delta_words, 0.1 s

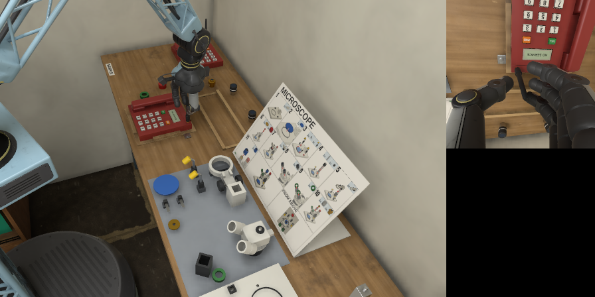R -82 818 981, -7 99 12, -39 -13 91, 25, tips 0 -24 175, 30 19 177, 0 24 178, -30 18 177. Base. Camera 933, 4 72 69, 100 -5 0

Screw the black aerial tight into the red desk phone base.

R right 0 open 4t500498500i500504500m500502500r500505500 B500500500
